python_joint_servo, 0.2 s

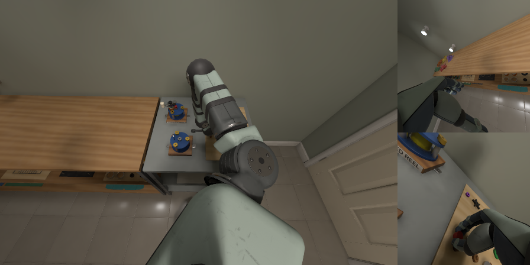R joints 109 32 -13 114 23 37 46, 327 -489 33, 0 0 -100, 34 -94 0, 12, tips 12 24 104, 20 47 106, 6 50 105, -8 35 50. L joints 151 49 52 106 67 -10 -37, 511 277 422, 0 0 -100, -100 0 0, 81, tips 13 10 103, 18 -89 104, 3 -89 105, -11 -90 102. Torso joints 812. Base. Head -54 55. Camera 97 -59 734, 33 -46 -82, -81 -59 0
right.servo_j([1.900, 0.556, -0.229, 1.991, 0.399, 0.643, 0.802])
right.gripper.move(0.012)
right.move_thumb(0.012, 0.024, 0.104)
right.move_index(0.020, 0.047, 0.106)
right.move_middle(0.006, 0.050, 0.105)
right.move_ring(-0.008, 0.035, 0.050)
left.servo_j([2.633, 0.859, 0.912, 1.847, 1.178, -0.168, -0.640])
left.gripper.move(0.081)
left.move_thumb(0.013, 0.010, 0.103)
left.move_index(0.018, -0.089, 0.104)
left.move_middle(0.003, -0.089, 0.105)
left.move_ring(-0.011, -0.090, 0.102)
torso.move(0.812)
base.move(0.000, 0.000, 0.000)
head.move(-0.945, 0.961)

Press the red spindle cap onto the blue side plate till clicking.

right.servo_j([2.026, 0.527, -0.278, 2.085, 0.396, 0.637, 0.764])
right.gripper.move(0.000)
right.move_thumb(0.013, 0.030, 0.103)
right.move_index(0.019, 0.043, 0.104)
right.move_middle(0.005, 0.048, 0.104)
right.move_ring(-0.008, 0.036, 0.050)
left.servo_j([2.634, 0.861, 0.912, 1.847, 1.178, -0.168, -0.640])
